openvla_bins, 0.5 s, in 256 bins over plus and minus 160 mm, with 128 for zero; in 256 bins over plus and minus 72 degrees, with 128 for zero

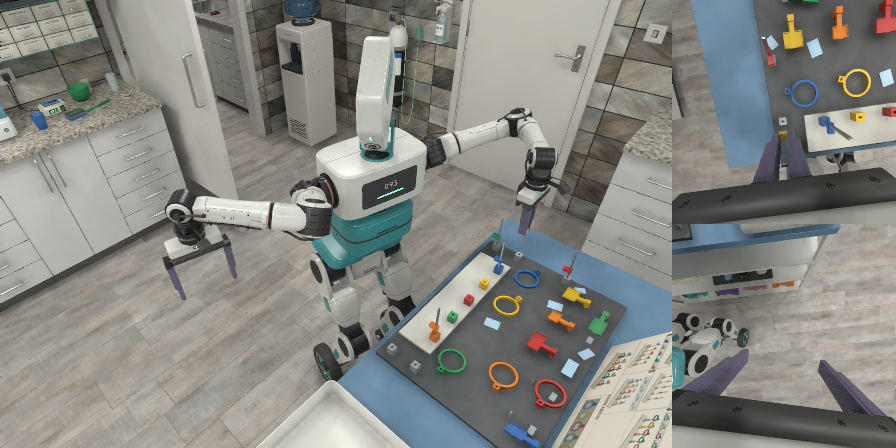R -338 158 1155, 5 77 64, -86 35 -36, 128. L 603 15 1394, 6 78 62, -70 48 -52, 13. Base. Camera 1079, -5 -77 -64

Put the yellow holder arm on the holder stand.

128 128 128 128 128 128 255 83 105 60 129 128 128 0 128 128 128
